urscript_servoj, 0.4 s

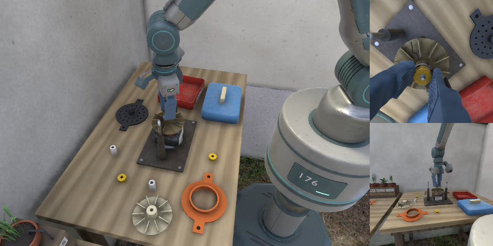R joints 61 27 109 -8 42 165, 258 -468 139, -7 -8 -99, -65 -75 10, 26. Torso joints 163. Base. Camera 711 -124 620, -61 -38 -69, -52 85 0
servoj([1.0726, 0.4763, 1.9037, -0.1425, 0.7281, 2.8861])
rq_move(181)
set_torso([0.163])
set_base([0.000, 0.000, 0.0000])

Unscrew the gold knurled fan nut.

servoj([1.0823, 0.4701, 1.9118, -0.0805, 0.6870, 2.2573])
rq_move(254)
